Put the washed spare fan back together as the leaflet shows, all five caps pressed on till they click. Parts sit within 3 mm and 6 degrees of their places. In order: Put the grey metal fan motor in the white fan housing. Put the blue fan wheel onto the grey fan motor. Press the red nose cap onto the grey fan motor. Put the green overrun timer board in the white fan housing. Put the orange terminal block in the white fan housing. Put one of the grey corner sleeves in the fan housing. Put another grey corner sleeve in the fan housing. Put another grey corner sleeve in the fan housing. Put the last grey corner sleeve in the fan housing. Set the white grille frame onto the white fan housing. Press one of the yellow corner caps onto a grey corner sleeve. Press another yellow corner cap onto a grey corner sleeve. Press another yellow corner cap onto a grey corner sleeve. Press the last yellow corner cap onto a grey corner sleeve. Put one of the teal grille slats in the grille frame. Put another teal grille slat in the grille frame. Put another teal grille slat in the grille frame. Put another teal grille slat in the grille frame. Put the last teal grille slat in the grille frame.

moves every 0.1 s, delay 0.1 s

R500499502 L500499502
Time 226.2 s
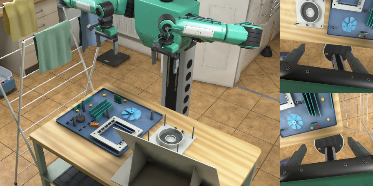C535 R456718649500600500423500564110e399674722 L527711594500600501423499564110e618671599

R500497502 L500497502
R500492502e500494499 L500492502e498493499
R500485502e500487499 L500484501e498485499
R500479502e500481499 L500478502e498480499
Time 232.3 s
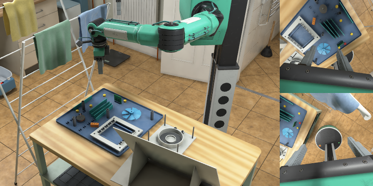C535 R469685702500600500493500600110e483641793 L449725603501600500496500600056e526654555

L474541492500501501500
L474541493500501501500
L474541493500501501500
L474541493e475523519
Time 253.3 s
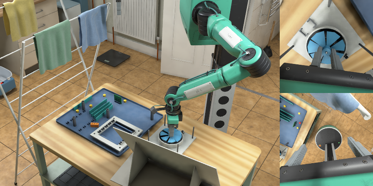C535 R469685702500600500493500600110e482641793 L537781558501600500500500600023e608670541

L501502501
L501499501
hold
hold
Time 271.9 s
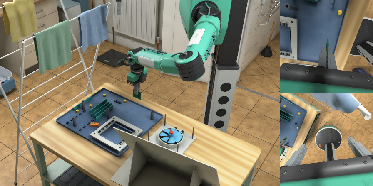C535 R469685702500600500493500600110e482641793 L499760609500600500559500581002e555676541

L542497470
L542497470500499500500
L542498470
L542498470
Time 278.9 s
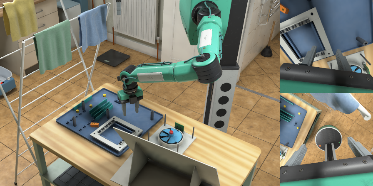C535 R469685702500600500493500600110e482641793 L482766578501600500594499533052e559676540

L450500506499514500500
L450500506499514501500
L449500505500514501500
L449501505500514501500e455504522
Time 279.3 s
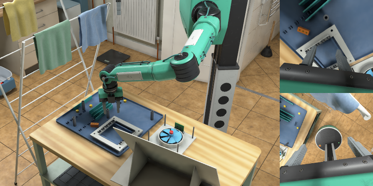C535 R469685702500600500493500600110e482641793 L459767580501600500599499512052e539679547

L452504505500514501500e457505524
L464514504499510501500e465509522
L479526503499506501500
L492526501
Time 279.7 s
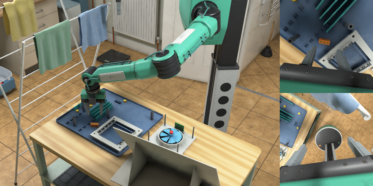C535 R469685702500600500493500600110e482641793 L443773581501600500600499496052e524683555

L499519501
L502509501
hold
L501499501500500500500
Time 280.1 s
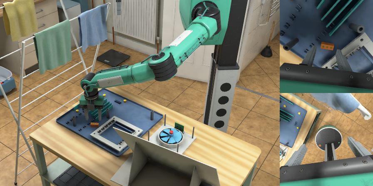C535 R469685702500600500493500600110e482641793 L442779581500600500600500495052e523685557

hold
hold
hold
L503502500
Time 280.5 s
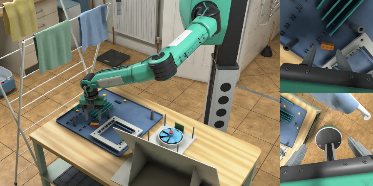C535 R469685702500600500493500600110e482641793 L442779581501600500600499495052e523686557

L504506499
L504512500
L502515501
L501513501
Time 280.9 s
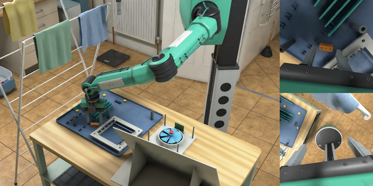C535 R469685702500600500493500600110e482641793 L443784581501600500600499495052e523688557

L501510501
L501505501
hold
hold
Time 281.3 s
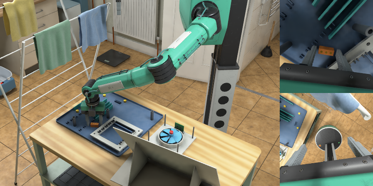C535 R469685702500600500493500600110e482641793 L443787581501600500600499495052e522690558

L501498501500500500478
hold
hold
hold
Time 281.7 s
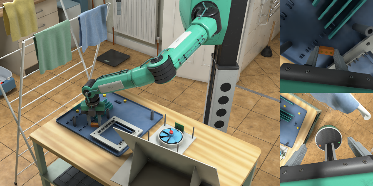C535 R469685702500600500493500600110e482641793 L443787581501600500600499495039e522690558

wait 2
L501490501
L501480501
L501468501e504486495
L504460500500501500500e505481493
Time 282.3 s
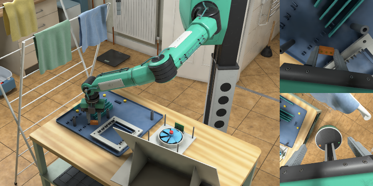C535 R469685702500600500493500600110e482641793 L443780581500600500600500495039e524686556

L513459495500503500500e513481488
L525466489500505500500e526485482
L537479483500507500500e535490479
L547492479500509500500e540494479
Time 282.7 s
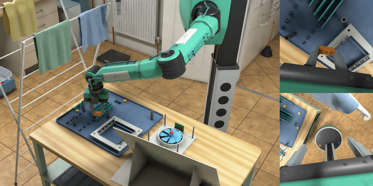C535 R469685702500600500493500600110e482641793 L453766576500600500599500488039e536679548

L550497478500509500500e544494480
L549497478500509499500e544493483
L549497478500510499500
L549498478500510499500
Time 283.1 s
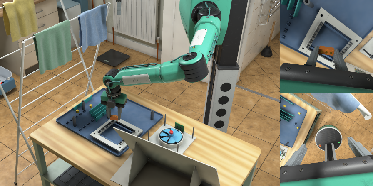C535 R469685702500600500493500600110e482641793 L475765566500600500596500473039e557676540

L549498478500510500500
L549497478500509500500
L549497478500509500500
L549497478500510499500
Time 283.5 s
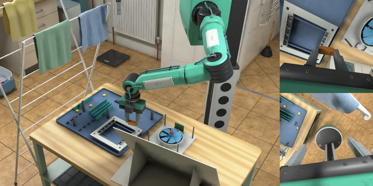C535 R469685702500600500493500600110e482641793 L496764556500600500591500460039e580674537

L549498478500510499500
L549498478500509500500
L547497479500509500500
L542499481500508500500e539495507
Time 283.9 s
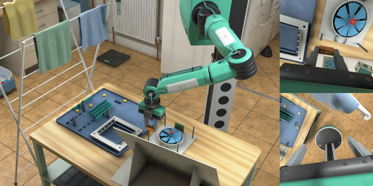C535 R469685702500600500493500600110e482642793 L518764546500600500584500446039e602670539

L528505488500505500500
L514510495500503499500
L506508498499501499500
hold
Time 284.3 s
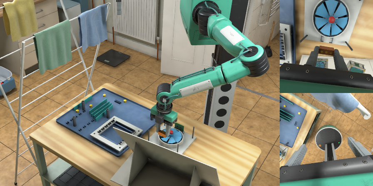C535 R469685702500600500493500600110e482641793 L526767542501600500581499442039e608669541

hold
hold
hold
hold
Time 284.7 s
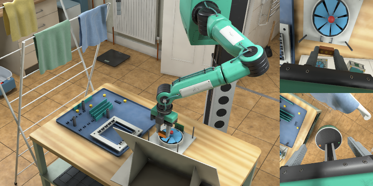C535 R469685702500600500493500600110e482641793 L526767542501600499582499442039e608669541

L500508501
L501518502
L502527502
L502531501
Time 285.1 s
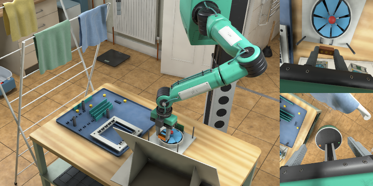C535 R469685702500600500493500600110e482641793 L526775542501600499582499442039e604669540

L501527501
L500518501
L501508501
L501501501
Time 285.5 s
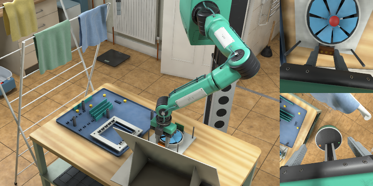C535 R469685702500600500493500600110e482641793 L526784542501600499582499442039e598670538

hold
hold
hold
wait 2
L501499500
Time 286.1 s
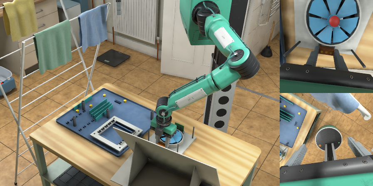C535 R469685702500600500493500600110e482641793 L526784542501600499582499442039e598670538

L501501500
L501503501
L501504501
L501505501
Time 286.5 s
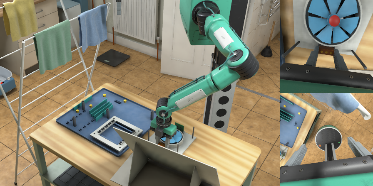C535 R469685702500600500493500600110e482641793 L526785542501600499582499442039e597671538

L501505502501500500500
L501499501500500500500
hold
hold
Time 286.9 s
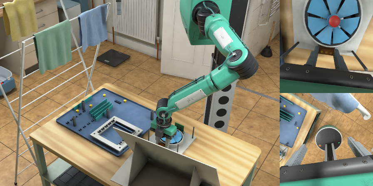C535 R469685702500600500493500600110e482641793 L526786542501600499582499442039e597671538

hold
hold
hold
L501497502501500500500
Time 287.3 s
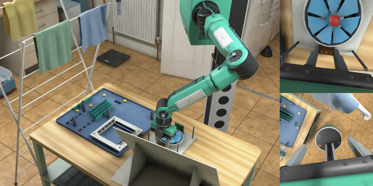C535 R469685702500600500493500600110e482641793 L526786542501600499582499442039e597671538

L501496502
hold
hold
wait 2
L501498501499500500500
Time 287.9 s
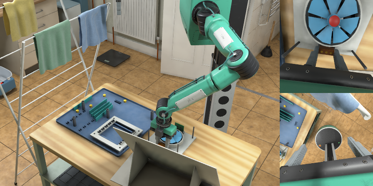C535 R469685702500600500493500600110e482641793 L526785542501600500582500442039e597670538

L501499501
L501501501
L500503501
L500503501
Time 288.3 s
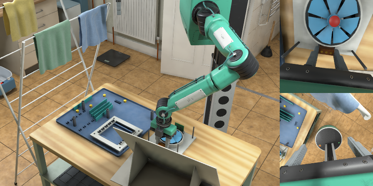C535 R469685702500600500493500600110e482641793 L526785542501600499582499442039e596671538

L501503501
L501502501
L501501501
hold
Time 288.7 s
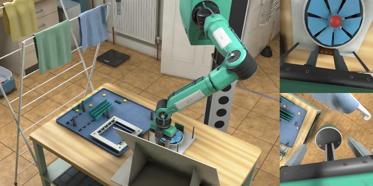C535 R469685702500600500493500600110e482641793 L526787542501600499582499442039e595671538

hold
hold
L501500501500500500510
L501500501500500500509
hold
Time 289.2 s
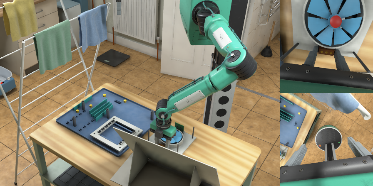C535 R469685702500600500493500600110e482641793 L526787542501600499581499442049e595671538

hold
L501494500
L501487500
L501477501
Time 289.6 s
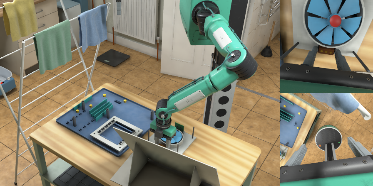C535 R469685702500600500493500600110e482641793 L526785542501600499582499442048e597670538

L501466502
L501459503
L500454505
L498463516e513500503
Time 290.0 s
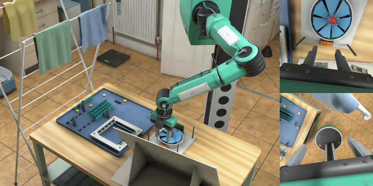C535 R469685702500600500493500600110e482641793 L526768543501600499582499442048e606667540

L495484534500502500500e499504499
L491498547e483505496
L490502550500502500500
L491502550500502500480
